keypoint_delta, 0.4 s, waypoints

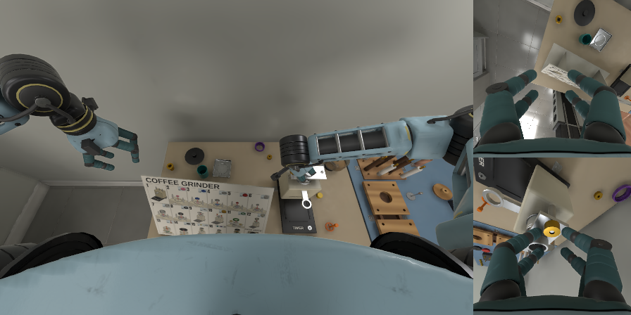R 220 563 260, 37 90 23, -53 0 85, 28, tips 18 -22 131, 19 22 131, -19 22 131, -19 -21 131. L -297 399 214, 0 100 0, 94 0 35, 44, tips 19 30 131, 19 -30 131, -19 -31 131, -19 30 131. Base. Head 0 62. Camera 1524, 0 88 47, 100 0 0

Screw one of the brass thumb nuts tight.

R500501500493500511506500489t500508500i500492500m500492500r500505500 L500500500504500502495500499t500500500i500500500m500500500r500501500 B500500500 E500500
